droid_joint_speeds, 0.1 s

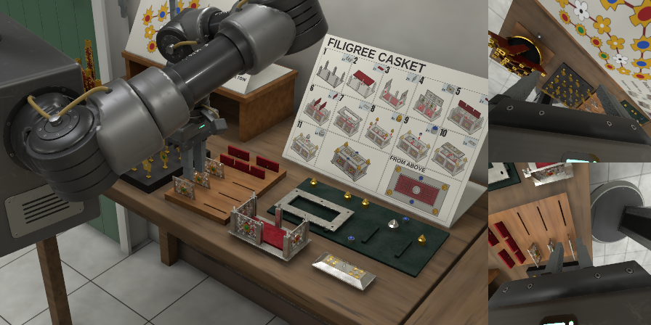R joints 110 7 -108 123 -67 9 100, 392 -59 95, 0 0 -100, -97 -25 0, 24. L joints 143 26 -143 96 -62 43 -173, 535 319 288, 0 0 -100, 64 -77 0, 110. Torso joints 620. Base. Camera -223 -975 788, 54 66 -52, 78 -63 1

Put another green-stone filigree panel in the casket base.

[-0.13, -0.23, -0.02, -0.20, 0.00, -0.08, 0.03, 0.78, 0.00, 0.00, 0.00, -0.01, 0.00, 0.00, -0.01, 0.00, -0.001, 0.000, 0.000, 0.00]
